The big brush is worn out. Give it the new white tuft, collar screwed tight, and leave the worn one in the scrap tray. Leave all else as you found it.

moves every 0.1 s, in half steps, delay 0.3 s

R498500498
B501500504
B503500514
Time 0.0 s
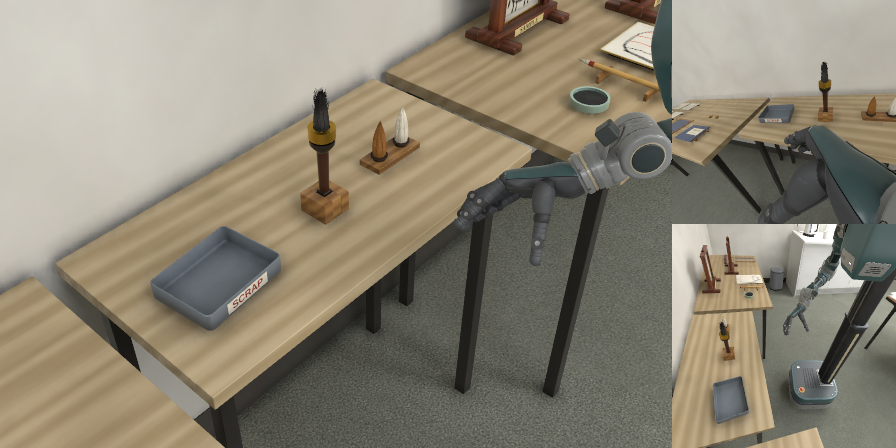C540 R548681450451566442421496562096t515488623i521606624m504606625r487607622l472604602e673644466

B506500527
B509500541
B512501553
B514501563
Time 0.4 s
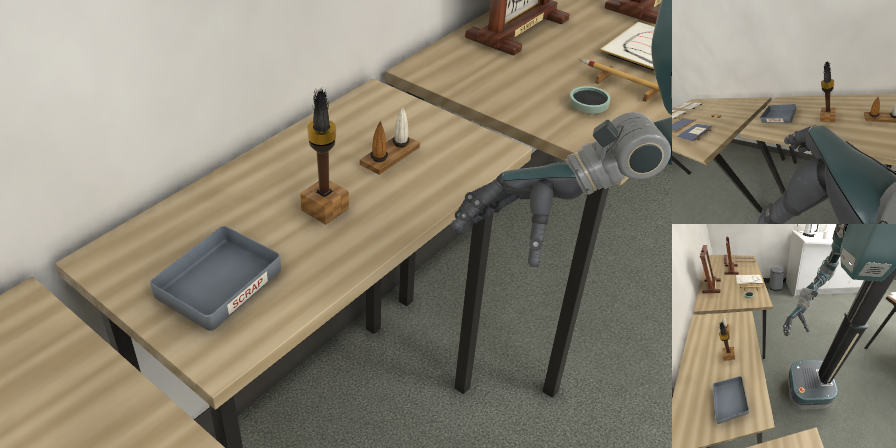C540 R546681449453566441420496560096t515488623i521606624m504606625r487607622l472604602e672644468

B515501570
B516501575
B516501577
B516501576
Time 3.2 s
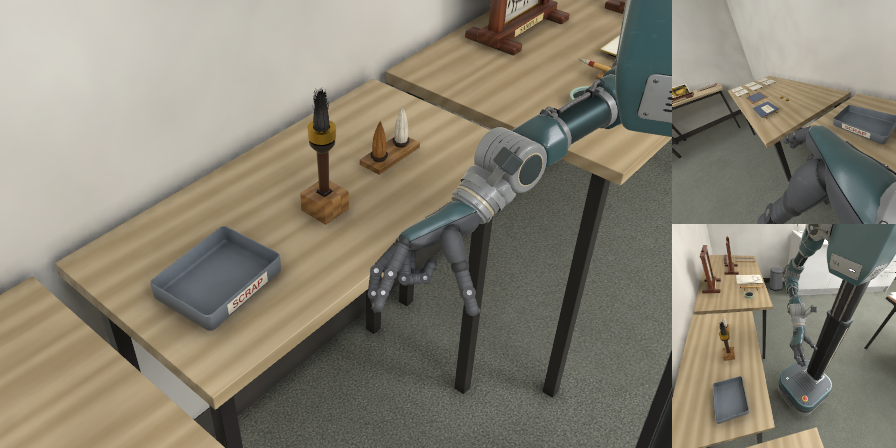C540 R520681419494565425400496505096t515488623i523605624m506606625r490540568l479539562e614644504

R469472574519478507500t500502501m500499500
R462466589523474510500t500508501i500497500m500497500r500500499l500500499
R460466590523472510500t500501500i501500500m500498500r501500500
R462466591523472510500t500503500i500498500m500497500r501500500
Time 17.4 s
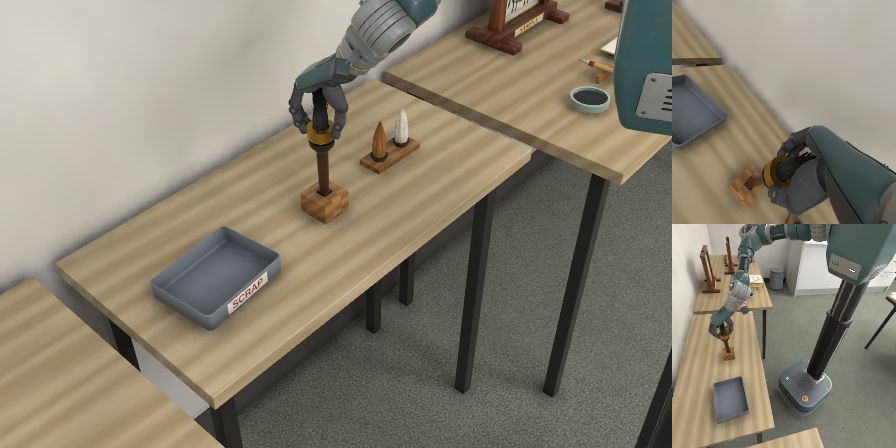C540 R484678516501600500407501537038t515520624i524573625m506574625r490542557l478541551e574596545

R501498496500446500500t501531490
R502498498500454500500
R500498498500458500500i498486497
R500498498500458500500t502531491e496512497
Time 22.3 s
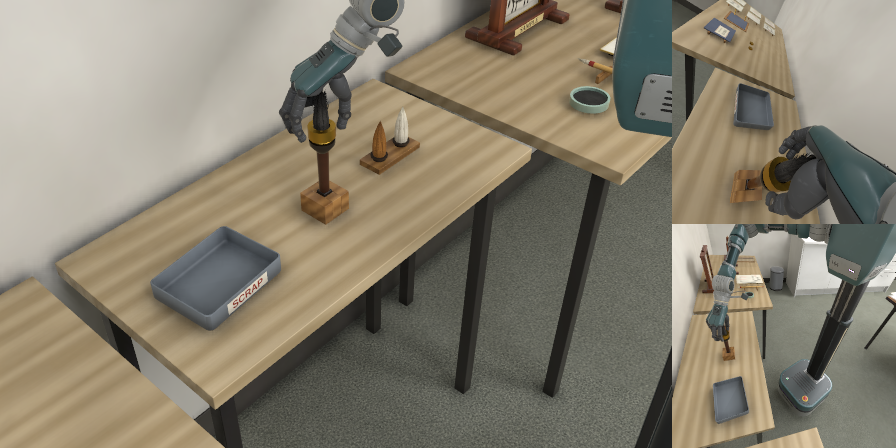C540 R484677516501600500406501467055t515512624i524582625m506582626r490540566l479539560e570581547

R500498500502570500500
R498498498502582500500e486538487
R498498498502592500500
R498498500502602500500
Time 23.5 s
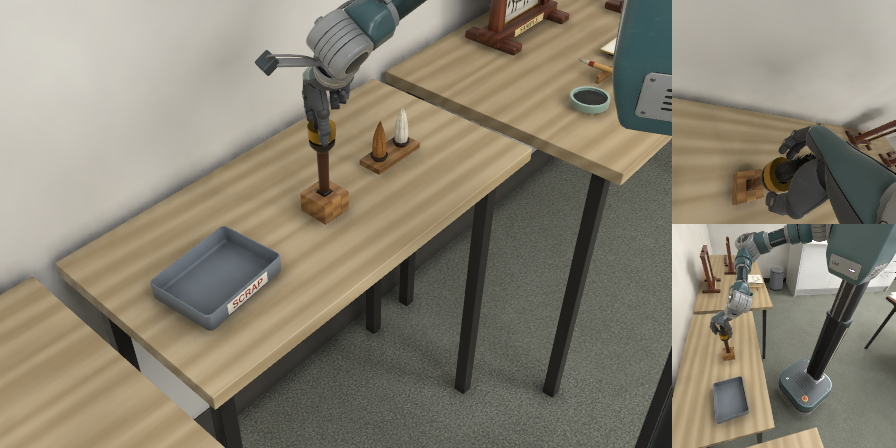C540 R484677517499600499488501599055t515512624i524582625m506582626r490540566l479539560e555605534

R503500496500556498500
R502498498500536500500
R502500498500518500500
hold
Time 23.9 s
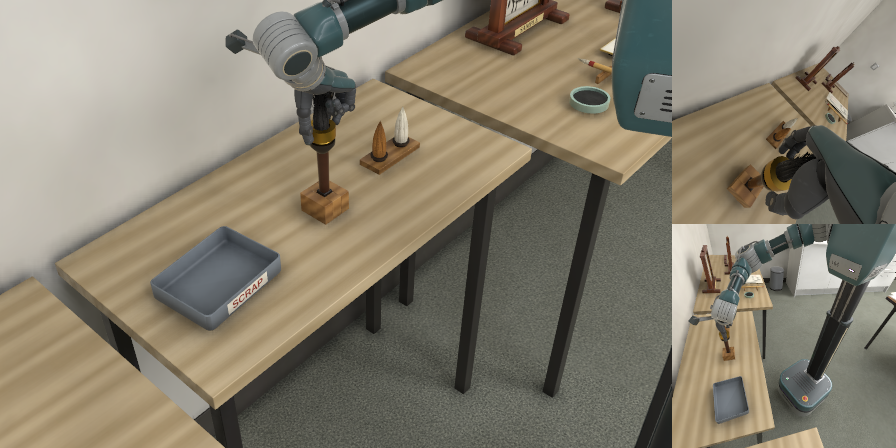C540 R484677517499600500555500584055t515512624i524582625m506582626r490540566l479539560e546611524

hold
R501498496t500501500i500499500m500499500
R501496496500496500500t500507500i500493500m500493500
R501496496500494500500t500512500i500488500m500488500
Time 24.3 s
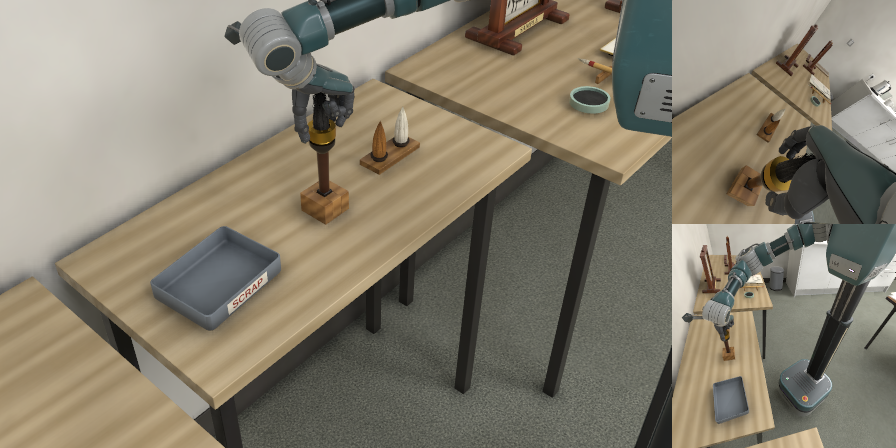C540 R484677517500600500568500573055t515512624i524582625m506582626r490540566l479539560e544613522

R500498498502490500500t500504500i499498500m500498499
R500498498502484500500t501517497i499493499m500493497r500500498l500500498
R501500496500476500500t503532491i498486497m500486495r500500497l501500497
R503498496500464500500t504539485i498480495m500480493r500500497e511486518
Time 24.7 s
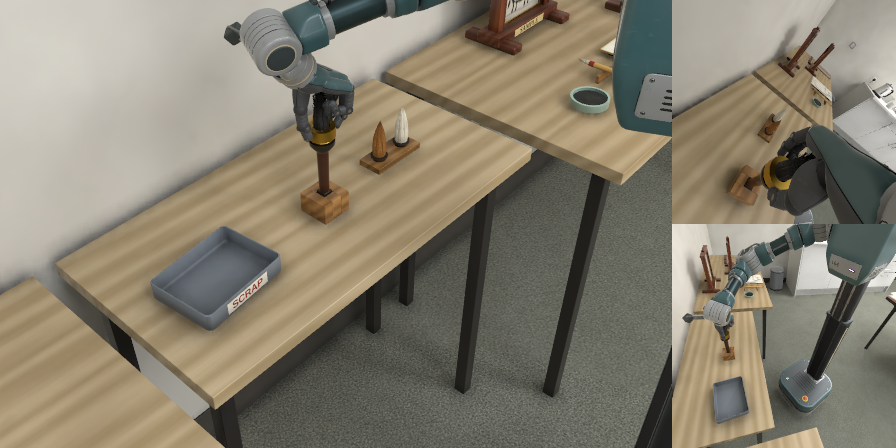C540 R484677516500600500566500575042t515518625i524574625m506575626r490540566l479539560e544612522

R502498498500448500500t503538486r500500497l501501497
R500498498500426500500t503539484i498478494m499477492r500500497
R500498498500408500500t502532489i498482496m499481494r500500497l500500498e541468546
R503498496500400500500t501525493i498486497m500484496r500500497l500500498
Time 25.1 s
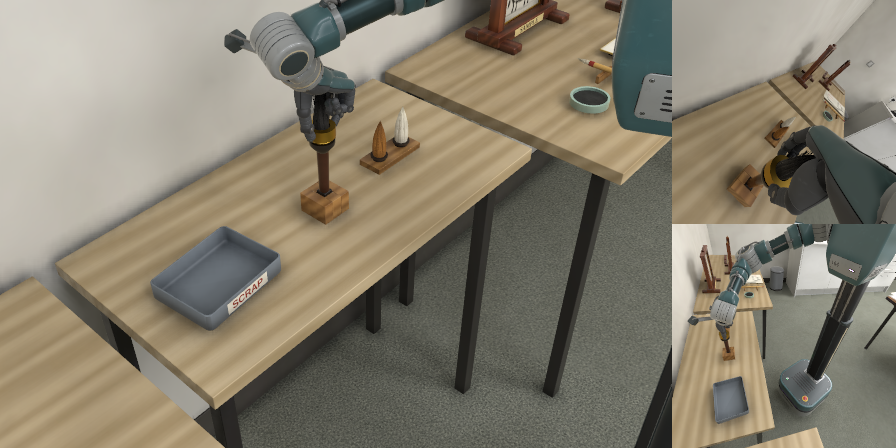C540 R484677516500600500548500588038t516522624i524574625m506575625r490540563l479539557e546611525

R503498496500398500500m500485496l500500498
R501498496498398500500t501528492i499486497r500501497l500501498e563462545
R501498496498398500500t501529491l500501498
R501498496498398502500e566458538
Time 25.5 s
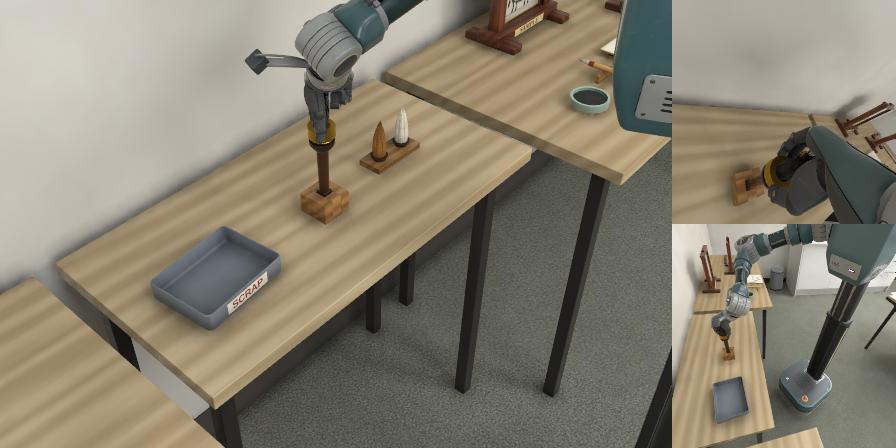C540 R484677516500600500483500599038t516520624i523574625m506574625r490540559l479540554e554605533

R501498496498398502500r499501499l500501499
R501498496498402502500t501528492l500501499
R501498496498410502500e531460518
R501500496498420502500r500502499
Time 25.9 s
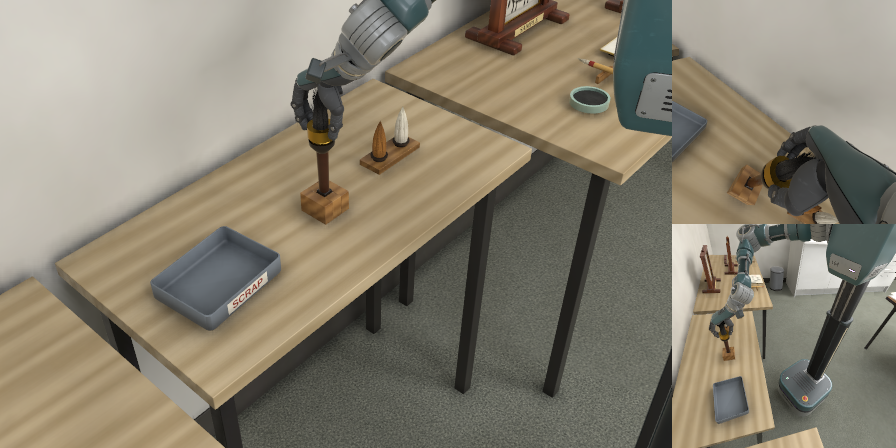C540 R484677516501600500420501560038t515520624i524573625m506574625r490541557l478541552e567597542

R501500496498432502500
R501500496500442500500t501525493i499488497m500487496
R501500496500448500500t501523494i499489498m500488497e467448500
R501500496500454500500t501521495i499491498m500489497e466454498
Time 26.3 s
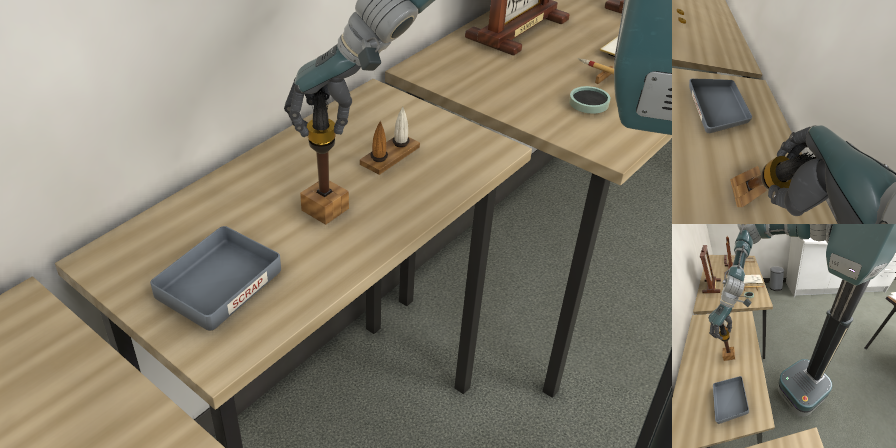C540 R485677516500600500400501501038t515520624i524573625m506574625r490543556l478542551e574589546

R500500500500464500500t502526494i498489498m500487497
R500500498500466500500t503530491i498486497m500485496e496512497
R501500496500460500500t503532490m500484495e516542499
R503500494500452500500e521562496
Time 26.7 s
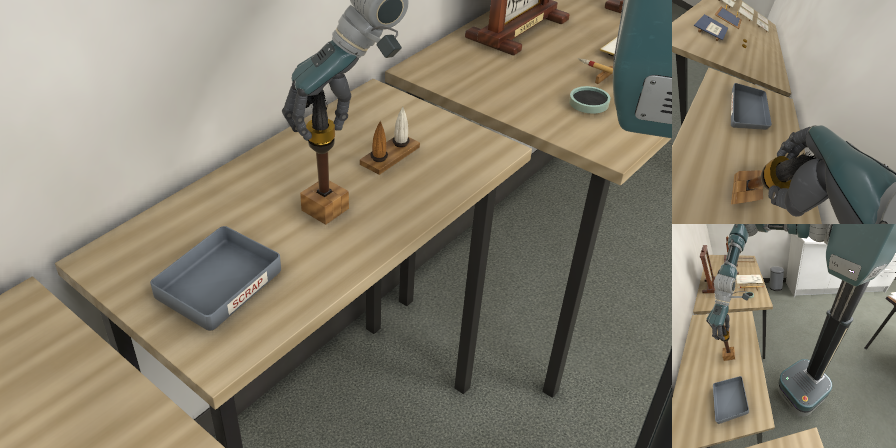C540 R484677516501600500406501466039t514520624i524573625m506574625r490543556l478542551e569580547

R503500496500442502500t502529492i499487497m500486496
R503500496500426502500
R503500494500410500500t502528492
R501500494498400500500t502530491m500485495e432530470
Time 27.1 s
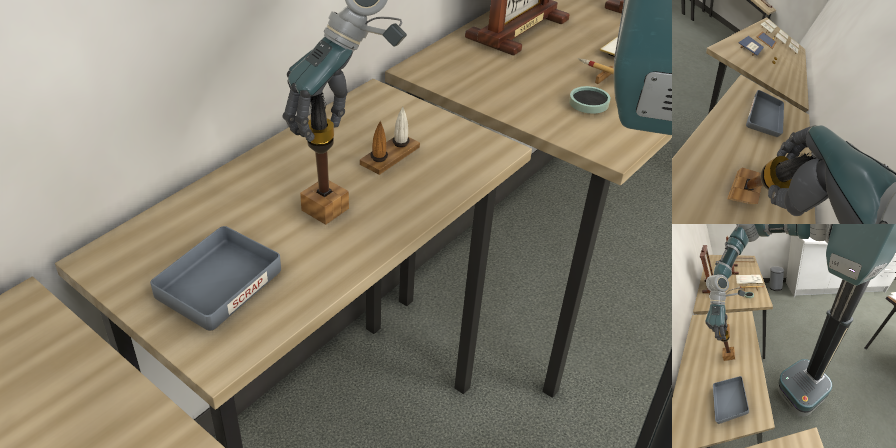C540 R484677516501600500421501439038t515520624i524573625m506574625r490543556l478542551e571585546

R501500496498396500500t502529491i498487497
R501500496500396500500t502529492m500486496
R503500496500396500500e404510447
R503500496500396498500
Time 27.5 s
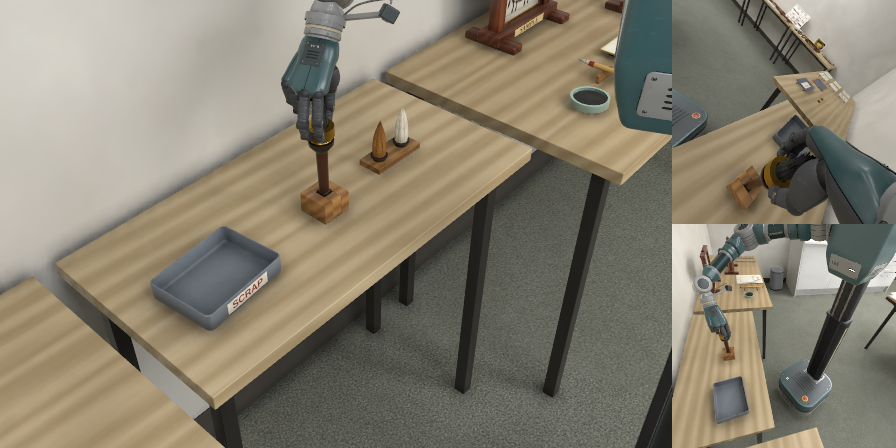C540 R484677516500600500474500404038t515520624i525573625m506574625r490543556l478542551e563593542

R502500498500394498500
R502500498500394498500
R502500498502402500500t502528492i498488497e438490451
R502500498502418500500
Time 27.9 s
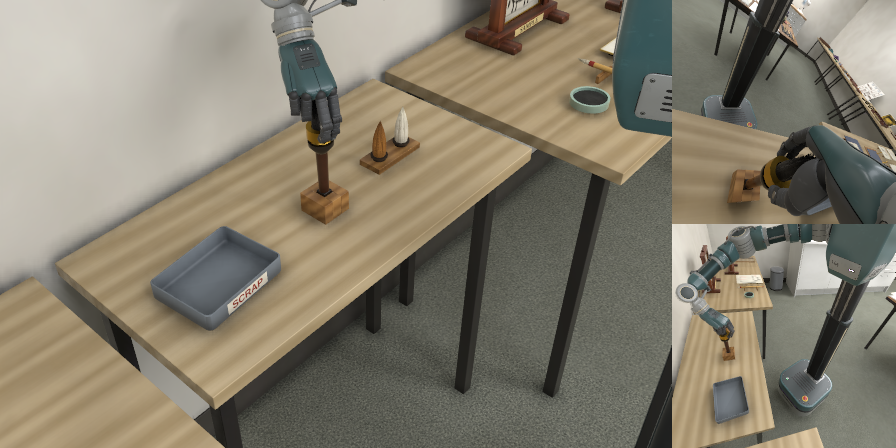C540 R484677516500600499547500411038t515520624i524573625m507574626r490543556l478542551e545595532

R502500498502436498500
R504500499502456498500
R502500498502472498500
R502500500
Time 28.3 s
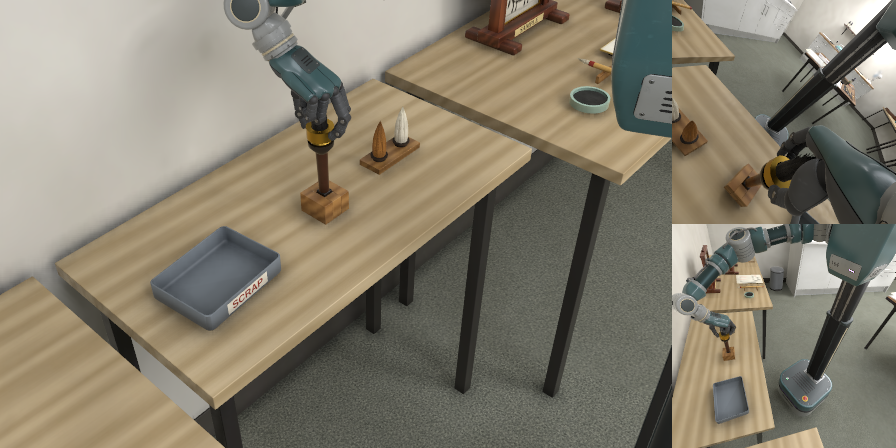C540 R484677516499600499591500458038t515520624i524573625m507574625r490543556l478542551e534594523

hold
hold
hold
Rt501518496i499492498m499491497
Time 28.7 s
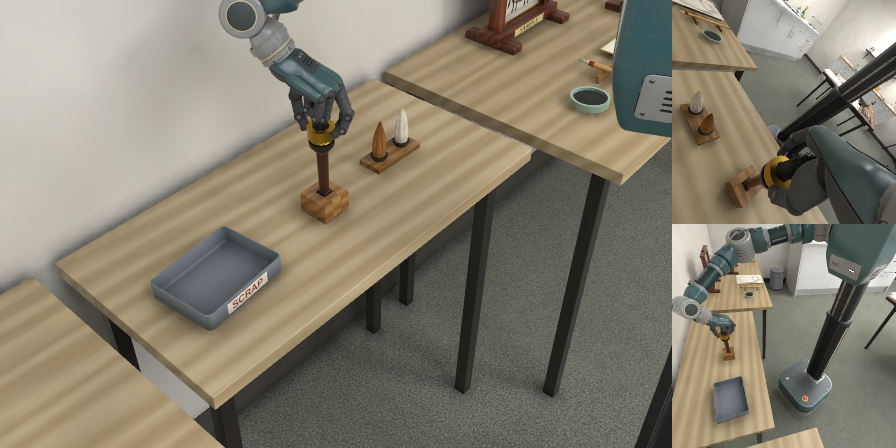C540 R484677516500600499596499473038t515520624i524573625m507574626r490543556l478542551e531594521

R502500498502504500500t500503500i500499500m500498500
R502500498502508500500t500499500i500501500m500501500
R502500498502514500500t500499500i500501500m500501500
R502500498502524500500t500499500i500502500m500502500e500500500
R502500498502536500500t500498500i500503500m500502500
R502498498502552500500t500492500i500507500m500507500r500498502l500499502
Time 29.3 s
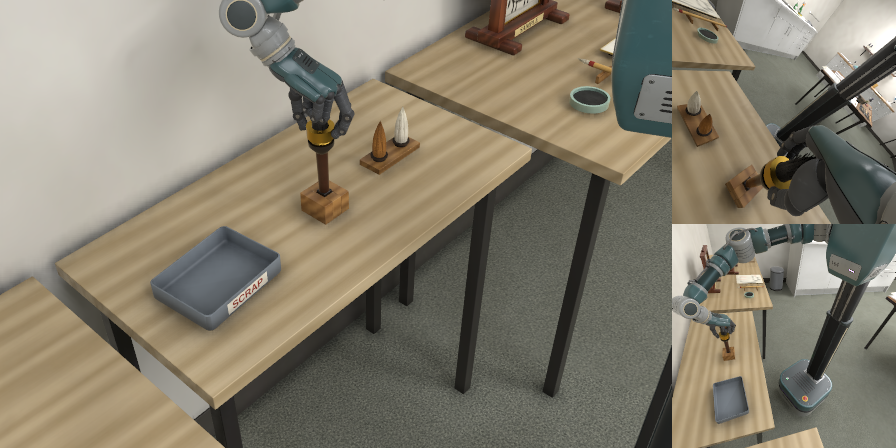C540 R484677516500600499595500469042t515518624i524574625m506576626r490543556l478542551e532594521

R505498497500568500500t500494500m500505500r500499504l500499503
R505498497500586500500r500497504l501498506
R503498496502600500500r500499505l500499504e559500549
R503498496500606500500r500500504l500500503
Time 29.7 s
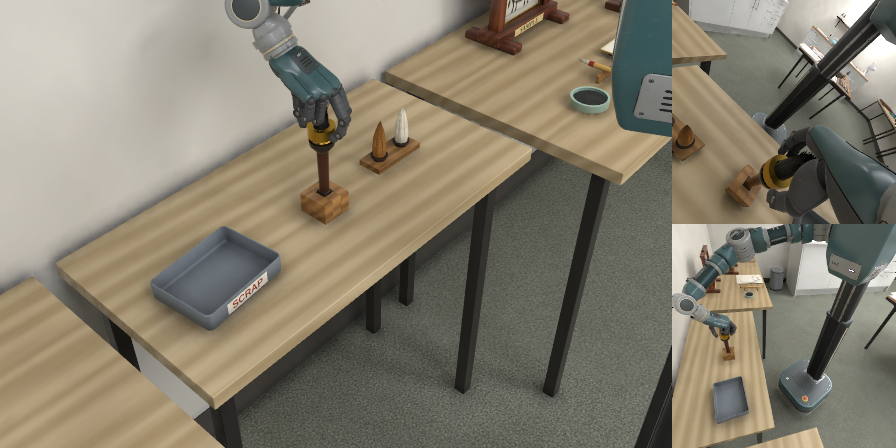C540 R484677516500600500581500442052t515513625i524580625m506581626r490542557l478541552e534594523

R501496496500608500500t500501500r500500504l500500502
R503498496500608500500r500500502e590490552
R501498496502608502500r500500502
R501498496502606502500r500500502l501500501
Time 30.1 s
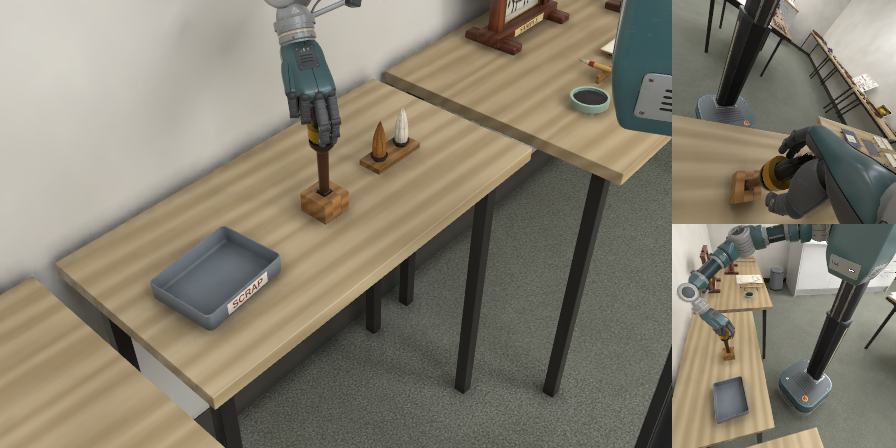C540 R484677516501600500522500402056t515511624i524582625m506582626r490541563l478540557e546595533

R501498494500602502500e570472530
R501498494500590500500
R501498496502576500500l500499501e516456513
R501498494500558502500e497452508
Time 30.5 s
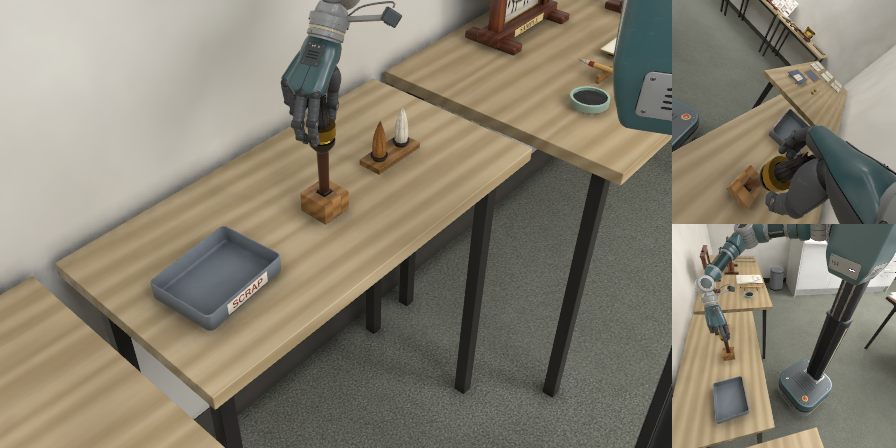C540 R484677516501600500446501416055t515512625i524582625m506582626r490540566l479540559e565592543

R501498494500542502500
R503498494500536500500e492480501
R503498494500534500500
R503500496500536500500
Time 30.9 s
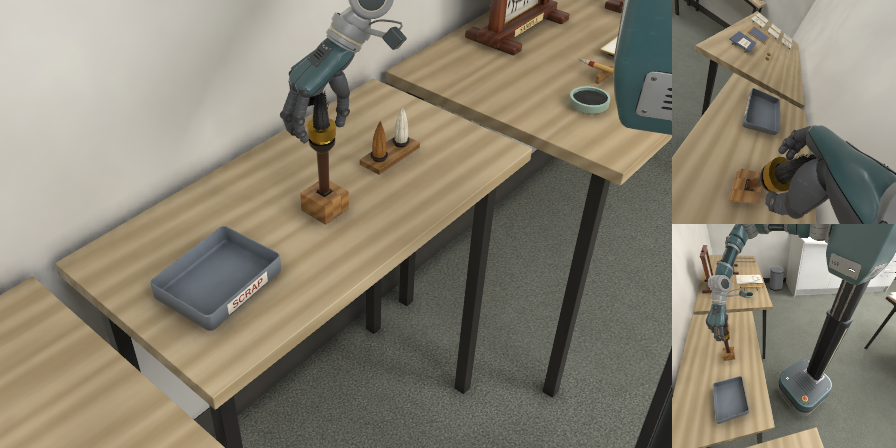C540 R484677516500600500412500452055t515512625i524582625m506582626r490540566l478539560e570582546

R503498496500538500500
R501498496500546500500
R500498498502556500500
R498500500502568500500
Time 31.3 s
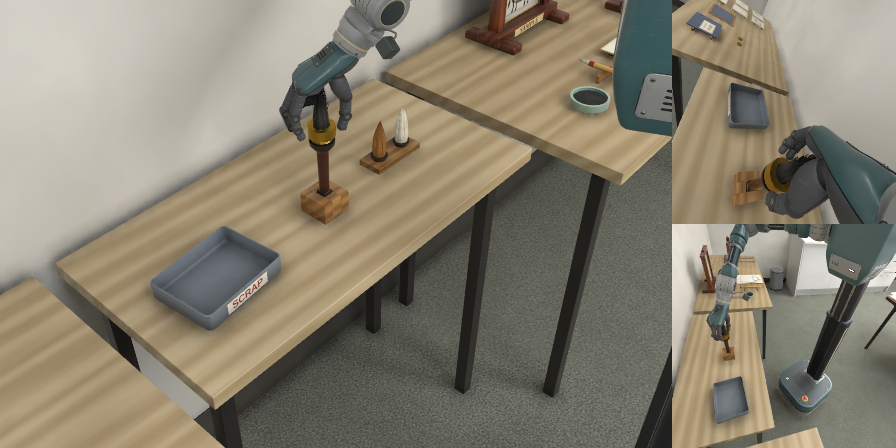C540 R484677516500600500403500476055t515512625i524582625m506582626r490540566l478539560e570580547

R498498500502580500500e492536490
R498498498500592500500
R498498498502602500500
R500500498502606500500e438542469
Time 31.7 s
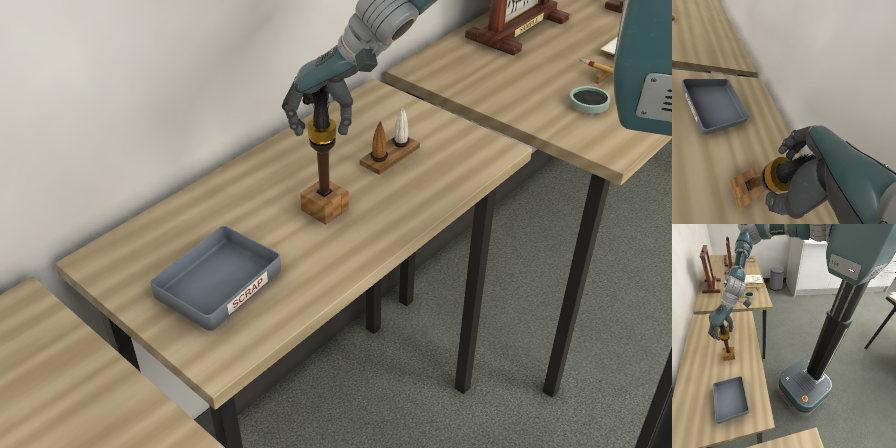C540 R484677516500600500402500520055t515512625i524582625m506582626r490540566l478539560e575590546

R500500498502606498500
R500500498500608498500
R502500498500608498500e431538452
R502500498502608498500
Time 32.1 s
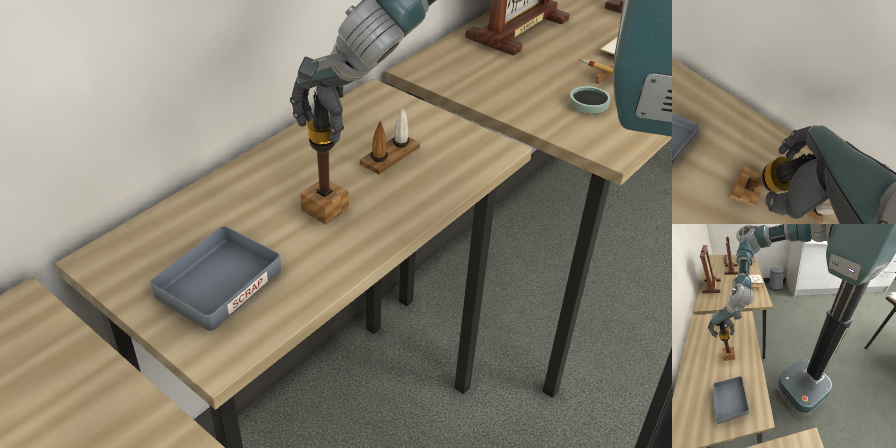C540 R484677516499600500441500581055t515512625i524582625m506582626r490540566l478539560e566598542

R502500498502608498500
R503500496500596498500e452528451
R503498496500580498500
R503498496500558500500
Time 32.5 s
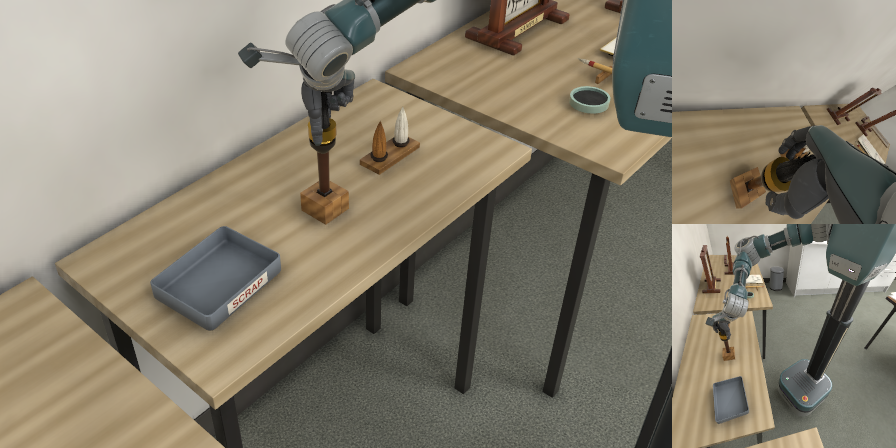C540 R484677517499600500516500599055t515512625i524582625m506582626r490540566l478539560e552606532

R503500496500538500500
R500498498500520500500
R500498498500508500500
hold
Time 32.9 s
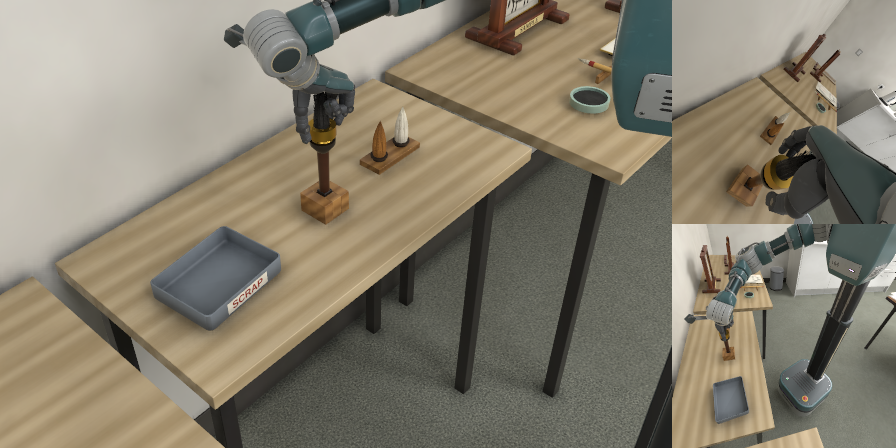C540 R484677516500600500564500577055t515512625i524582625m506582626r490540566l478539560e545612523

hold
R502500498500498500500t500503500i499496501m500496500
R502500498500496500500t500509500i499491501m500490500
R502498498500492500500t500512500i500488500m500488500
R502498498500490500500t501511499i500495499m500495499r500500499l501500499
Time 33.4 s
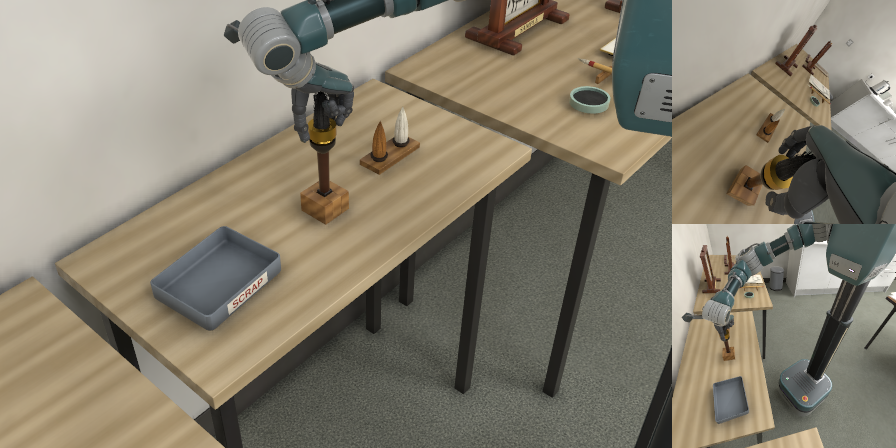C540 R484677516500600500568500573055t515512625i524582625m506582626r490540566l478539560e544612522

R502498498500484500500t502524494i499491497m499490496r500500497l501500497
R500498498500478500500t503539486i498483495m499483492
R500498498500464500500t503539485i498480495m499480492r500500497l501500497e509484518
R500498498502448500500t503540484i498477494m500478492r500500497
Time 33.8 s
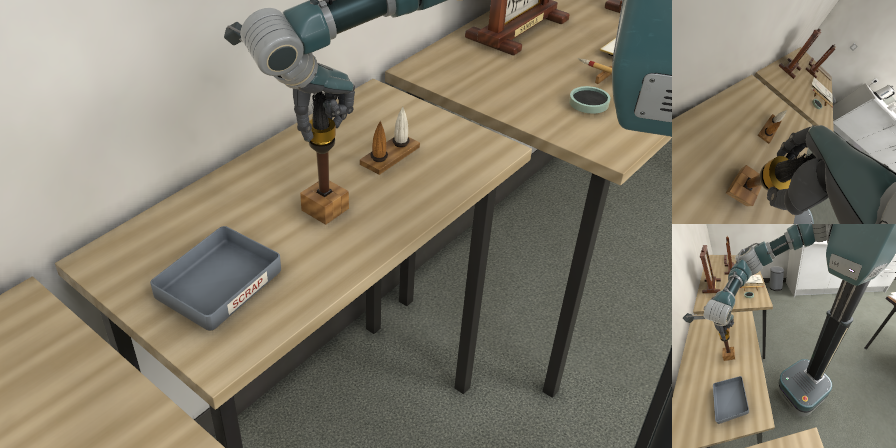C540 R485677517500600500565500576041t515518625i524574626m506574626r490540566l479539560e545612523

R500496498500426500500t503539485r500500497l500500498
R500496498500408500500t503537487i497479495m500480493r500500497l500500498
R503498496500398500500t502534489i497482496m500482494r500500497l500500498e552464550
R503498496500398502500t502531490i498484496m500485495l500501498
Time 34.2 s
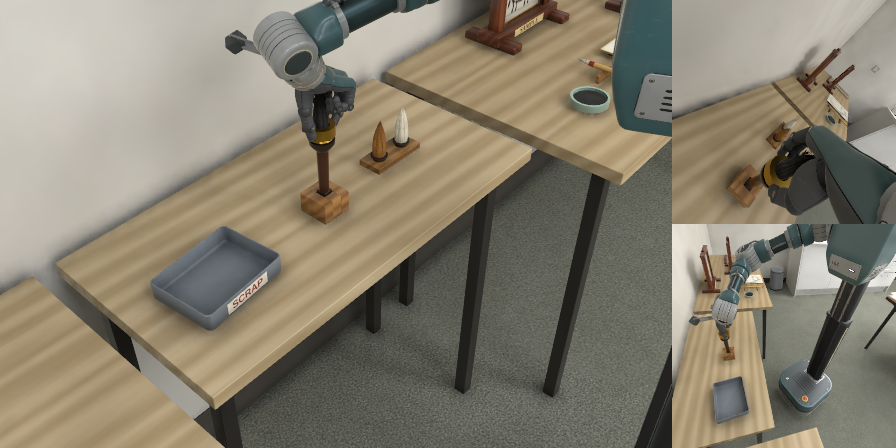C540 R484677517500600500543500590038t516521624i524574625m506574625r490540562l479539556e547610526

R501498496500398502500t501527492i498486497m500486496r500501498l500501498
R501498496500398500500t501525493i498487497m500487496e565458544
R501498496500398500500t501523494m500488496r500501498l500501499
R501498496498398500500i499488497r499501499
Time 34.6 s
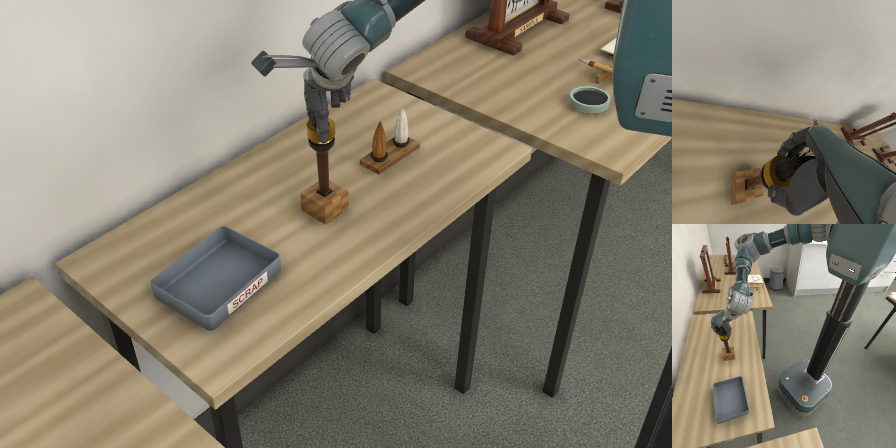C540 R484677516500600500473500596038t516520624i524574625m506574625r490540559l479539553e558603536

R501498496498402502500t501525493i499487497m500487496r499501499l500501499e550458525
R501498496498410502500t501528492i498486497m500486496r500501499l500501499
R501498496498422502500t502530491i498485497m499485495r500502499
R501498496498432500500t502531491i498484497m499484495
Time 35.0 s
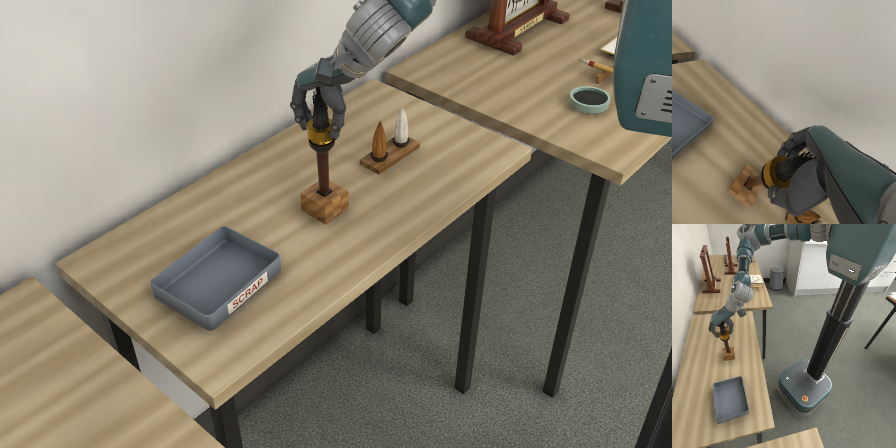C540 R485677516501600501415501552039t515520624i524574625m506574625r490541557l478541552e571595544

R501498496498440500500e479456502
R501500496500446502500
R501498496500456502500i498485496m500485495
R502498498500464500500t502530492i498486497m500486496e482478499
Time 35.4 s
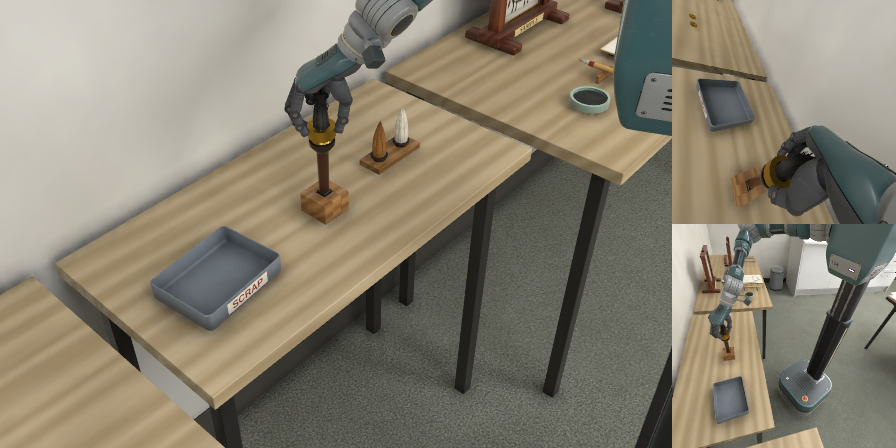C540 R485677516501600500400501496039t515520624i524574625m506574625r490543556l478542551e574587547

R500498498500466500500t502528492m500487496
R501498496500458500500i499487497e516542499
R503498494500450500500t501528492e521562496
R505500495500440500500
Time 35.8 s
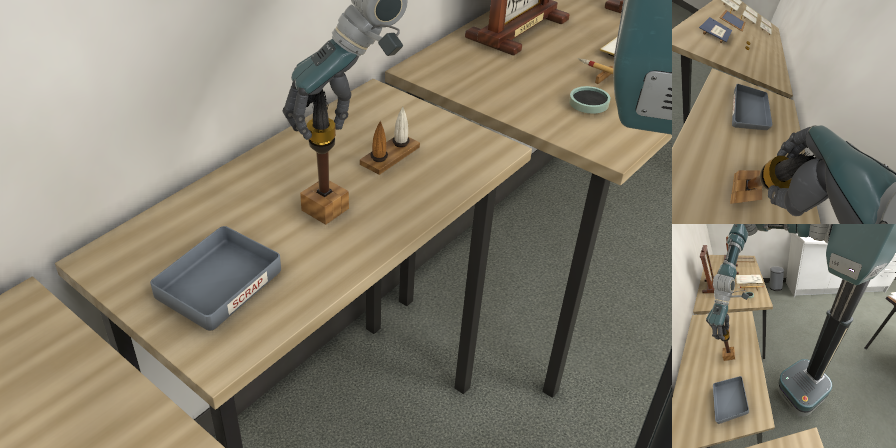C540 R484677516500600500407500463038t515520624i523573625m506573625r490543556l478542551e569579546

R503498494500424502500
R501498496500410502500
R501498496500400502500e430526470
R501498496500396500500
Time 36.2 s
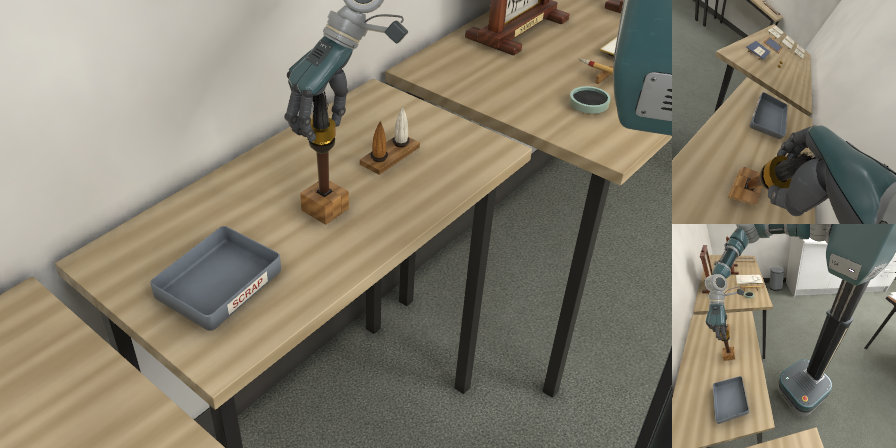C540 R485677517501600500425501434039t515520624i524573625m506573625r490543556l478542551e571588546

R500498498500396500500
R500498498500396500500e406512445
R500498498500396500500
R502498498502396500500
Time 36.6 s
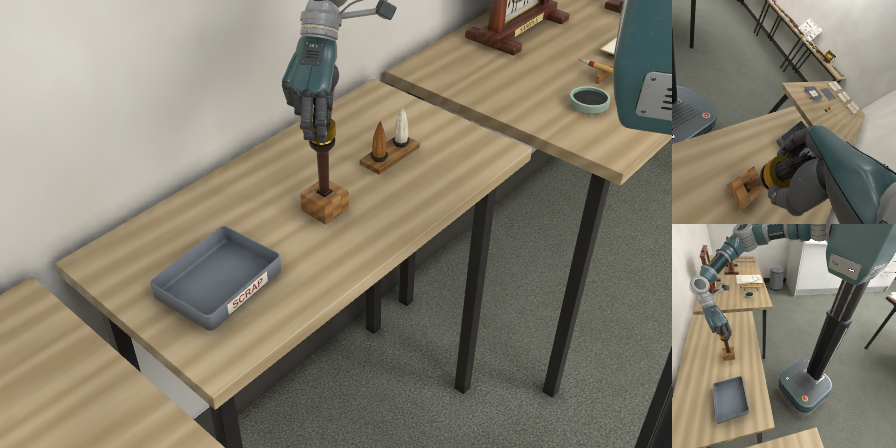C540 R485677516500600500485500401039t515520624i524573625m506573625r490543556l478542551e559594540

R502498498502396500500e427496443
R502500498502402498500
R500498500502418498500e452486459
R500498500502438500500
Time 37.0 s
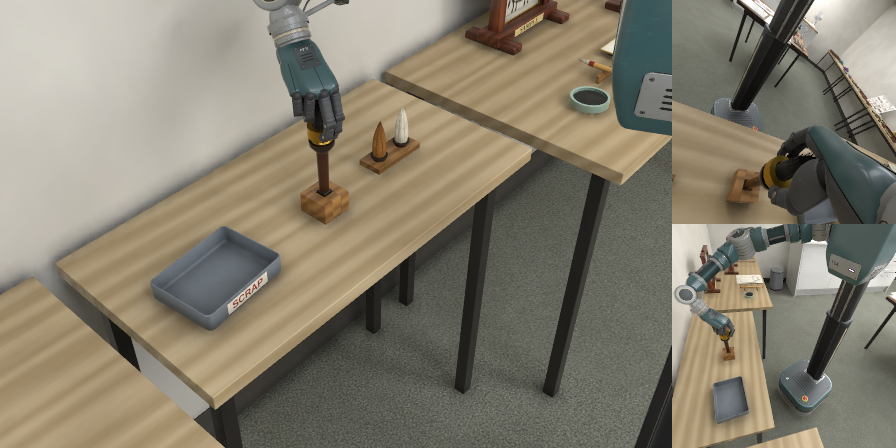C540 R485677516499600499556499417039t515520624i524573625m506573625r490543556l478542551e541596529

R502500500502458500500
R502500500502476500500
R502500500502490500500
hold
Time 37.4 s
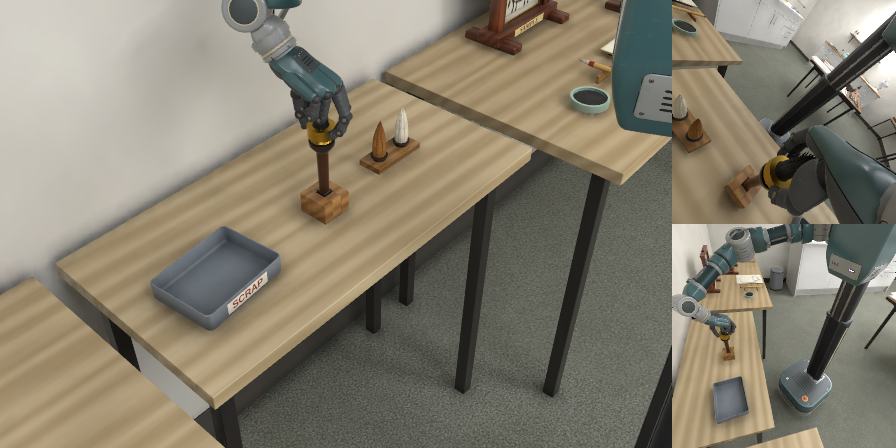C540 R484676516500600499593500463039t515520624i524574625m506573625r490543556l478542551e532593522

hold
Rt501523495i498489498m501489497
R500498498500504500500t500509499i499496500m500496499
R501498496500508500500t500499500i500501500m499500500
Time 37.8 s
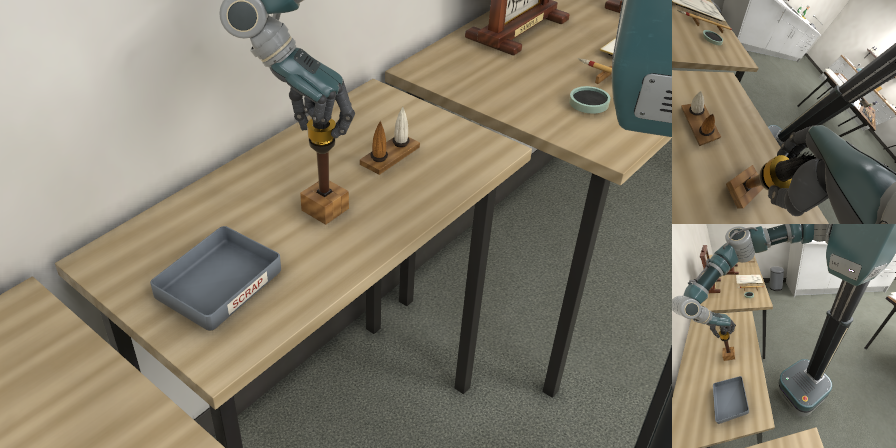C540 R484677517500600500596500474039t515520624i524574625m506573625r490543556l478542551e532593521

R503500496502514500500t500499500i500501500m499501500
R503500496502524500500t500499500i500502500m500502500
R502498498500536500500t500499500i500502500m500502500
R502498498500552500500t501495500i500505500m500504500r500499501l500500501
R505498497500570500500t501493500i500507500m501506500r500498504l500499504e524504525
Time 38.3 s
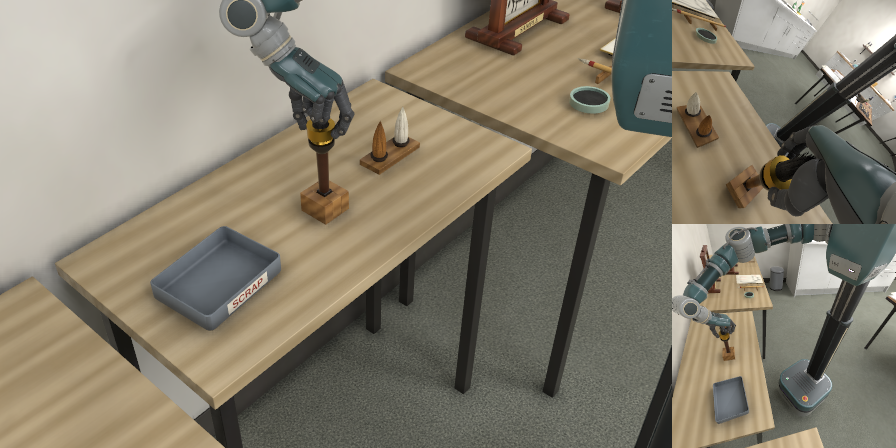C540 R484676516500600500595500468042t514517624i524575626m505575626r490543556l478542551e532593521

R505498497500588500500t500495500i500504500r500499503l500499503
R502498498500600500500t500498500r500499506l501498505
R503498496500606500500l500500503e574500553
R503498496502608500500r500500504l500500503
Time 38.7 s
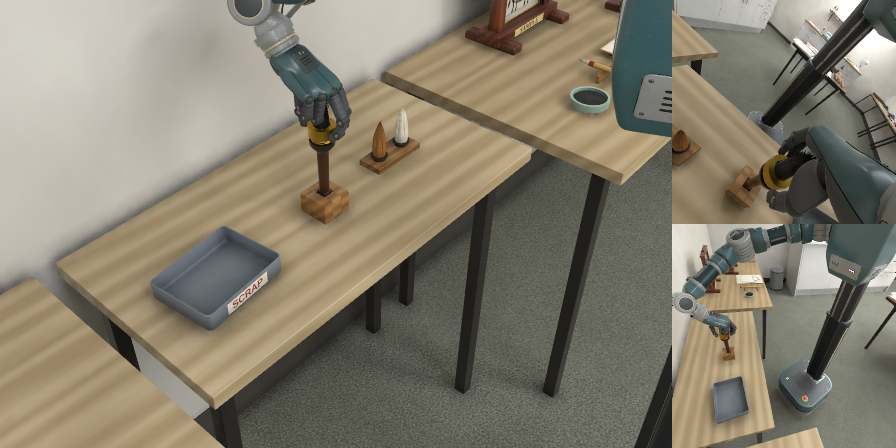C540 R485677516500600500577500436052t515513625i524581626m506580626r490542557l478541552e536595525

R503496496502608500500t500501500r500500502
R503498494500606502500r500500502l501500501e587484548
R501498496500606502500l501500501
R501498496502602502500r500499501
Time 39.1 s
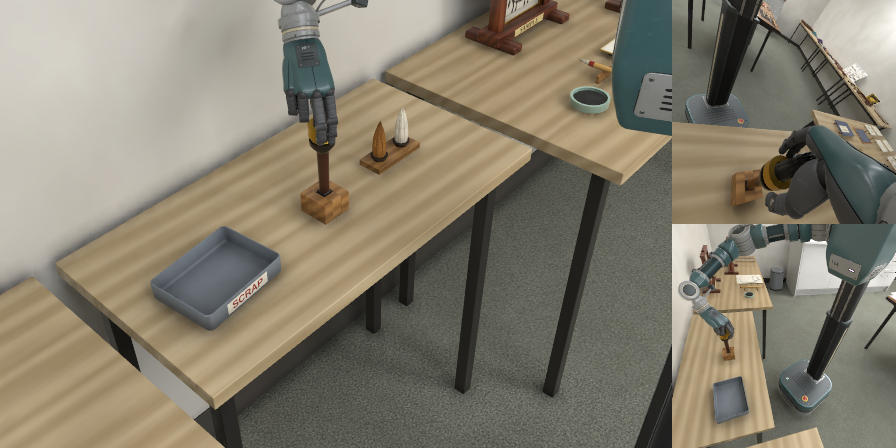C540 R485677516501600500512500401056t515511625i524582626m506582626r490541563l478540557e551594536

R501498496502590502500r500499501l500499501
R501498494500576502500e518454513
R499498494500558500500
R499496494500544500500l501500501
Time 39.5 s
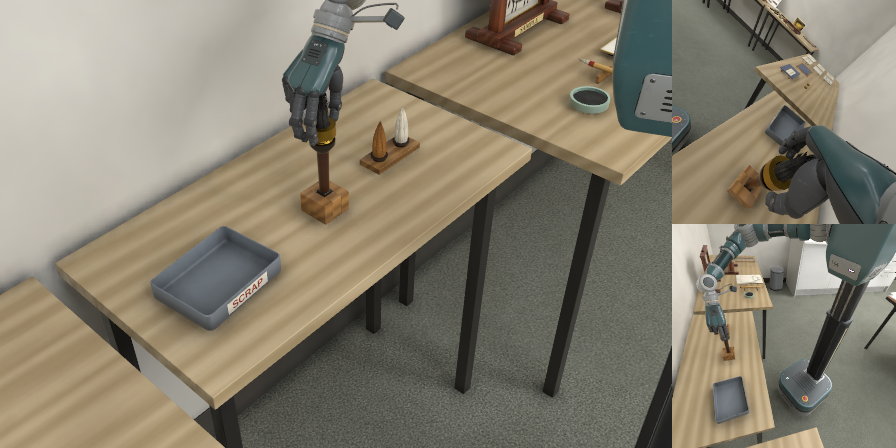C540 R485677517501600500439501421055t515512625i524582626m506582626r490541565l479540558e568589545

R503498494500538500500e496478501
R505498495500536500500
R505500495500536500500
R501500496500538500500
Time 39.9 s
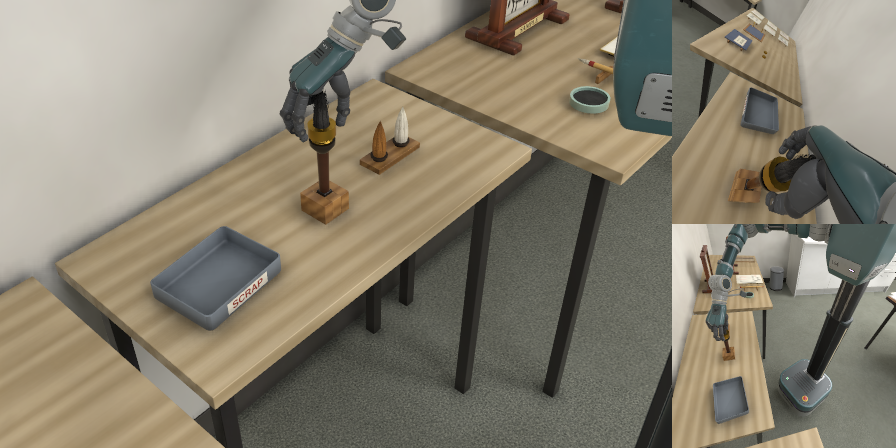C540 R484677516500600500411500455055t515512625i524582626m506582626r490540566l479539559e569580546

R500500498500546500500
R500498500502558500500
R500498498502570500500
R498498498502580500500
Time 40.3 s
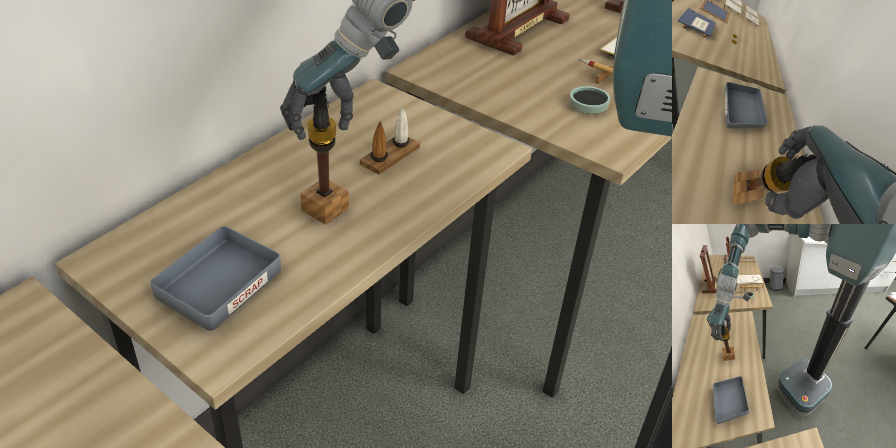C540 R485677516500600500402500480055t515512625i524582626m506582626r490540566l479539560e572582547

R498498498502592500500e469540482
R498498500502602500500
R498498498502606500500e436538469
R500500498502608500500
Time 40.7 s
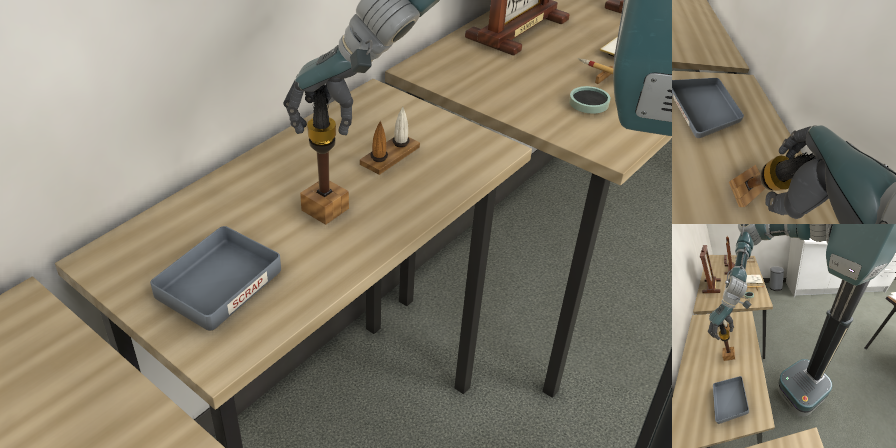C540 R485677516500600500404501529055t515512625i524582626m506582626r490540566l479539560e574592546

R500500498502608498500
R502500498500608498500e429538451
R502500498500608498500
R502498498500608498500
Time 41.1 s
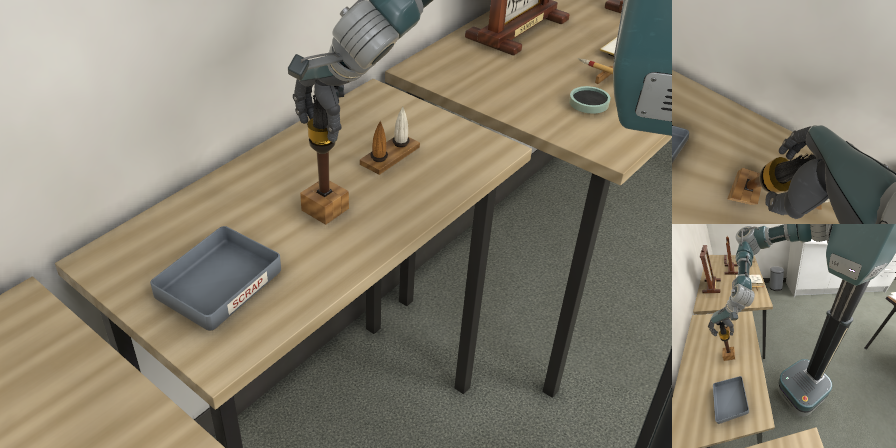C540 R484676517499600500451500587055t515512625i524582626m506582626r490540566l479539560e562600539

R503500496500596498500e451526453
R503500496500578498500
R501498496500556498500
R503498496500536500500
